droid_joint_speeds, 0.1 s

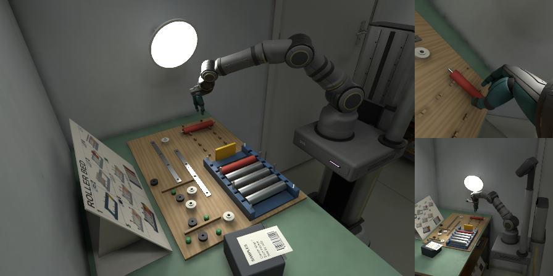R joints 20 43 -23 72 -11 51 60, 481 -362 126, -1 13 -99, 1 -99 -13, 20, tips 13 17 104, 12 63 105, 6 36 62. Torso joints 475. Base. Camera 902 542 647, -37 -74 -55, -88 47 -4

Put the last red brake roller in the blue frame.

[-0.09, 0.37, -0.13, 0.14, -0.09, -0.53, 0.25, 0.74, 0.000, 0.000, 0.000, 0.000, 0.000, 0.000, 0.000, 0.000, 0.000, 0.000, 0.000, 0.000, 0.00]
